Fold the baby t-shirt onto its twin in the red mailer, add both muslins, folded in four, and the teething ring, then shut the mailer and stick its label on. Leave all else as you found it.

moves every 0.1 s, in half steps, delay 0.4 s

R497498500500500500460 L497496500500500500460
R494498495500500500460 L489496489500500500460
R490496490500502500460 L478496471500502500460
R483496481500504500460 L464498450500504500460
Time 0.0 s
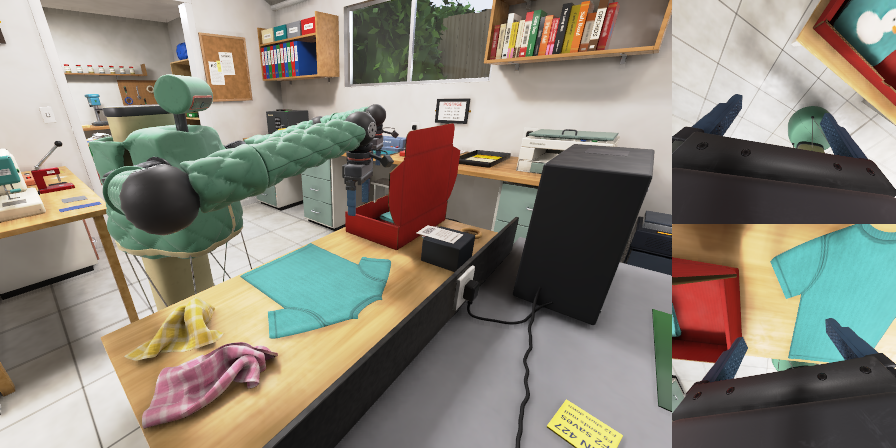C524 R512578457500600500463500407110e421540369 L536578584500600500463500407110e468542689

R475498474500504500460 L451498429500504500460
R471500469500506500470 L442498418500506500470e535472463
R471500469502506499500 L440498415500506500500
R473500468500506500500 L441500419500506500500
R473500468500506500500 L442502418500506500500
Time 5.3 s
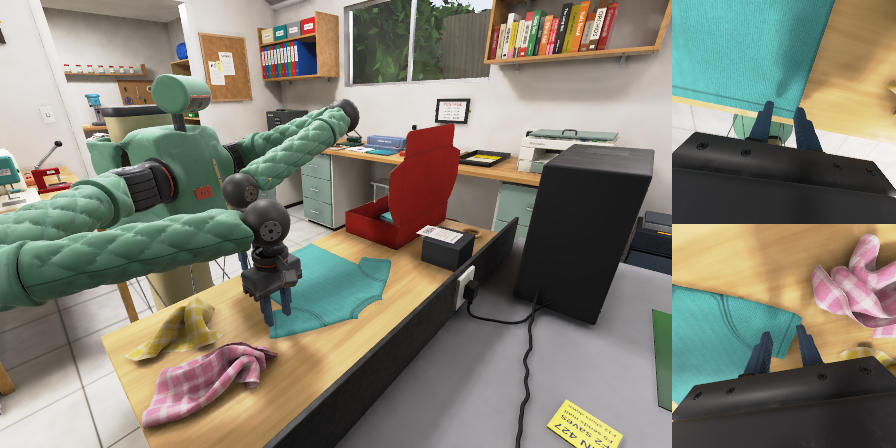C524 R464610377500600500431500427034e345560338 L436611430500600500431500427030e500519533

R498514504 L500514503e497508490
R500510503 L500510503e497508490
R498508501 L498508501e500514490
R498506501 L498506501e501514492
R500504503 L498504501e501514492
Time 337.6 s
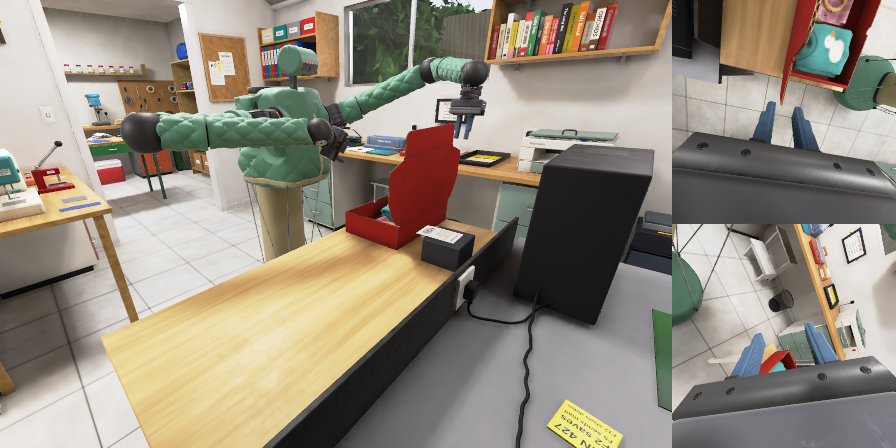C524 R506553550544543579547414520056e361523471 L609542537486598485428500569024e611477673

R559444422531550491500e498498501
R554456409530552497500
R547472401528552504500e500500500
R540484394524554509500e500496500
R530500394521554514500
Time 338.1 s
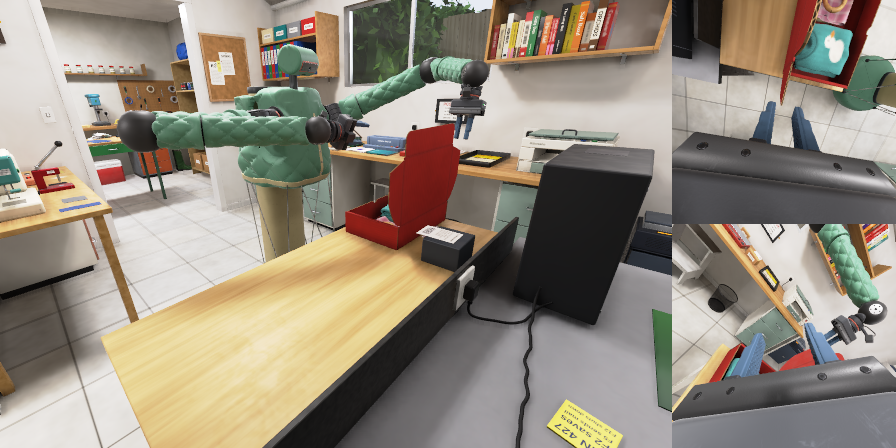C524 R523534537576511564534409475056e359522472 L609542537486598485428500569024e611477673

R517516394520552520500e500504500
R506528400521548524500e500502500
R495544405520546530500e500498500
R486556413518542534500e502502499
R476560425518538539500e503500498
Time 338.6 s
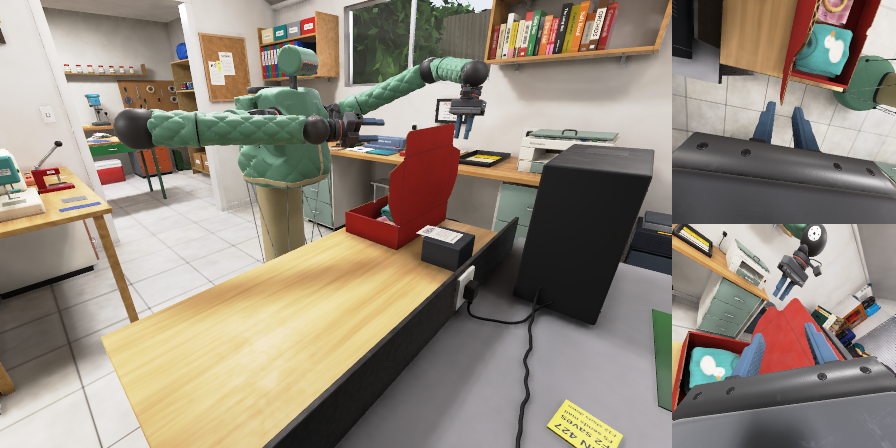C524 R533531510597506524520421442056e356520473 L609542537486598485428500569024e611477673

R465568438517532542500e502494499
R458568454518528544500e504492499
R450566468518522544500e504496499
R445564481518516544500e506500498
R443558491518512544500e503496498
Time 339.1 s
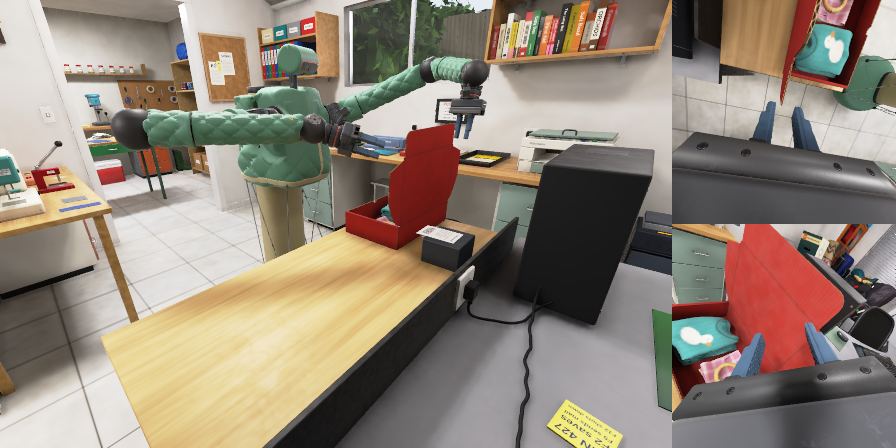C524 R530545486593534491515438423056e354520474 L609542537486598485428500569024e611477673

R440552501518508544500
R440538508516502543500
R443524514514494542500
R446510519510488540500
R453496521508484537500
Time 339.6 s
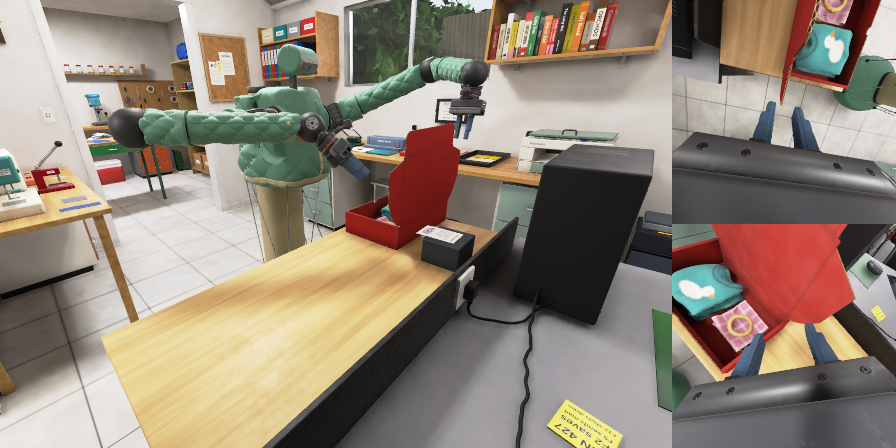C524 R516563480571569486522460411056e351520475 L609542537486598485428500569024e611477673

R457484520507480532500
R465474520506478528500
R469468519504476525500
R475466517503476520500
R477466515503476518500
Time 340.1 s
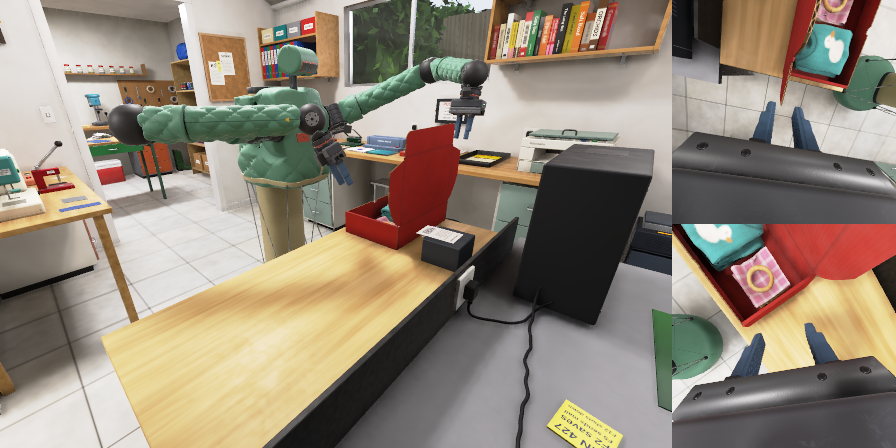C524 R502567483543590499541480411056e352518475 L609542537486598485428500569024e611477673

R481466515504478515500
R484466512503480513500
R487470513500482510500
R489478511500486507500
R492480509502490506500
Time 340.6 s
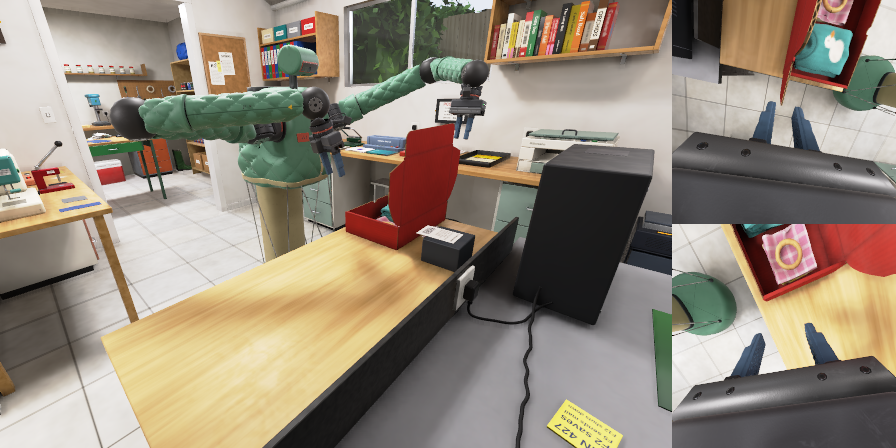C524 R495560487524596510561493421056e355514474 L609542537486598485428500569024e611477673

R495486506502492503500
R496490505
hold
hold
R516488491498500501468
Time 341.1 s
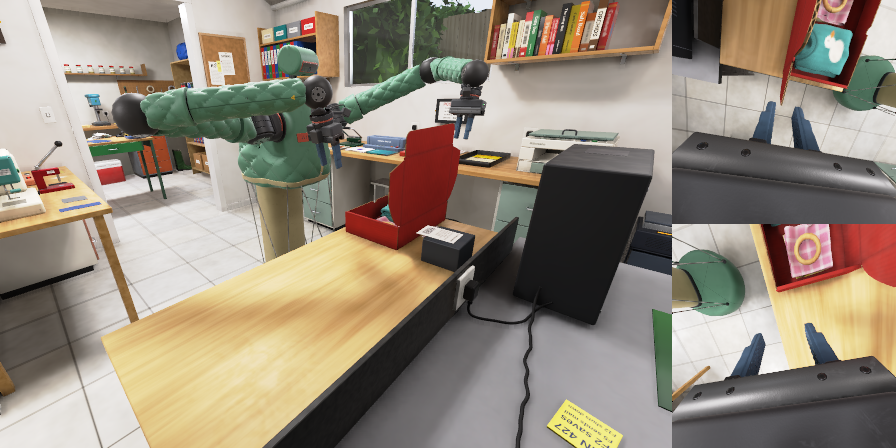C524 R492554489515598515571499430056e357511474 L609542537486598485428500569024e611477673

R533476477
R555464463
R566460455
R571460451e582468482
R566464455e577470486
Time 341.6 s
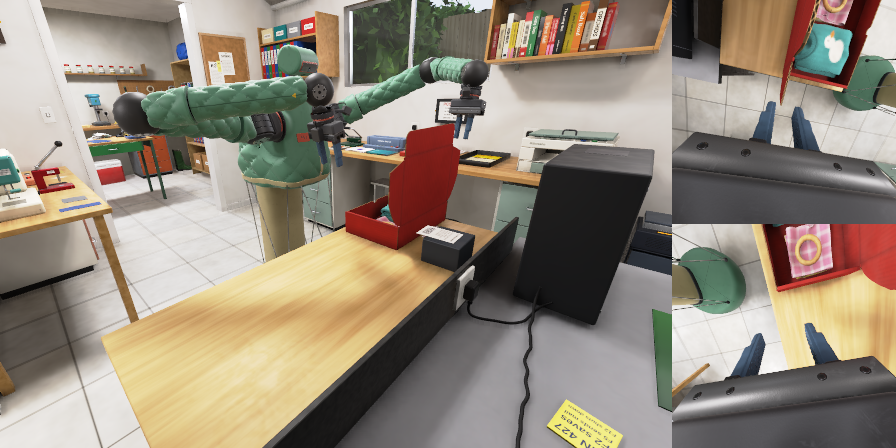C524 R493552487514598515573500431056e359511473 L609542537486598485428500569024e611477673

R563470457e576476487
R561478458e574484488
R556488462
R553494464
R550496467
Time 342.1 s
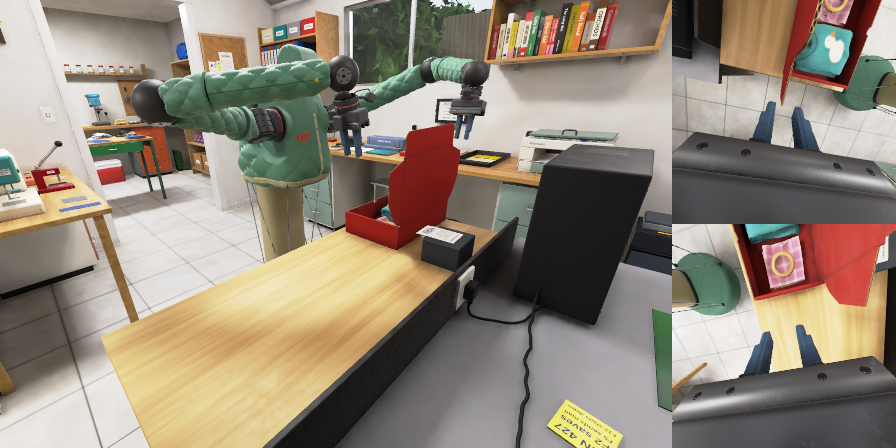C524 R510543475514598515573500431024e375504469 L609542537486598485428500569024e611477673

R548496468e564494494
R545500470e565492496
R542500476
R531500481
R523500487
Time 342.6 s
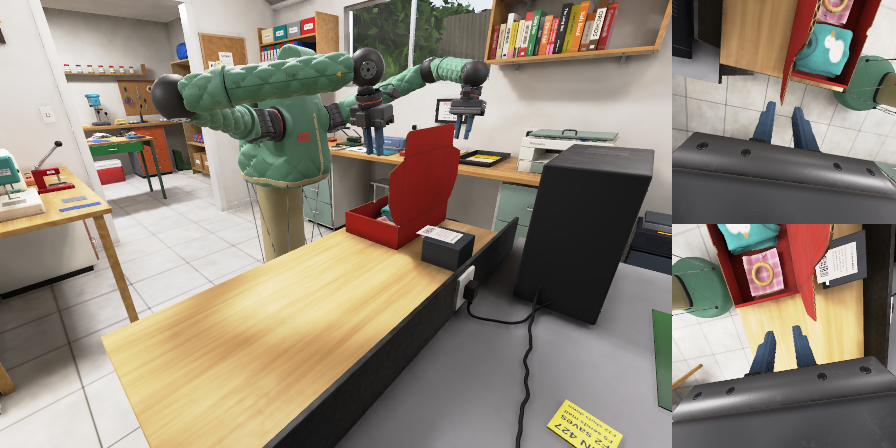C524 R525542464514598515573500431024e390501467 L609542537486598485428500569024e611477673

R511498494
hold
hold
hold
hold
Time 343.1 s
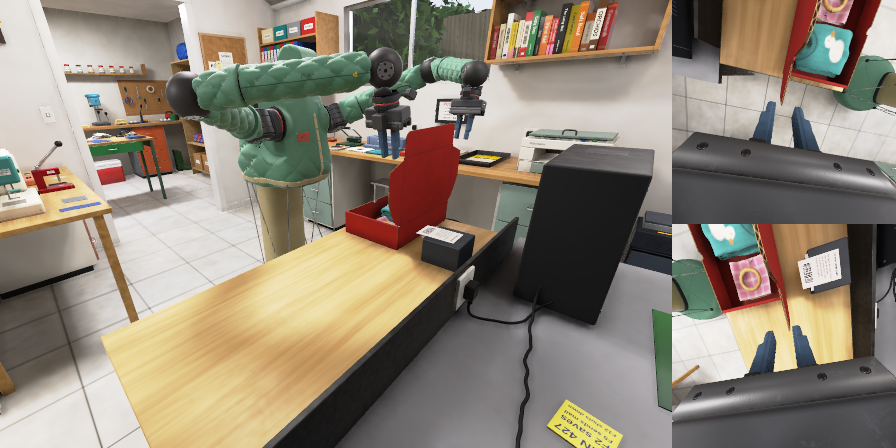C524 R533543458514598515573500431024e399500467 L609542537486598485428500569024e611477673

hold
R501496504
hold
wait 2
R502502503 L498504501
R504512505 L497514500
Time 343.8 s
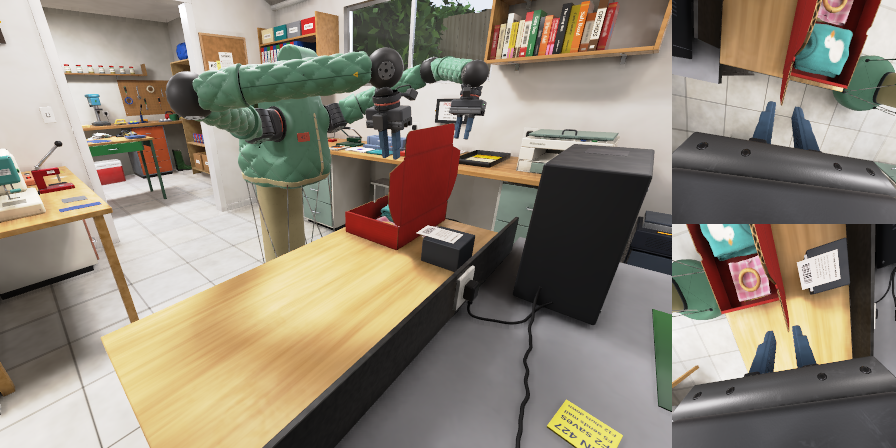C524 R534543458514598515572500431024e400500467 L609542537486598485428500569024e611477673

R505522506 L498522497
R505528506 L496526495
R505526506 L494528495
R503526508 L493528498e503516475
R503524508 L494526499
R503524508e523508497 L496524498
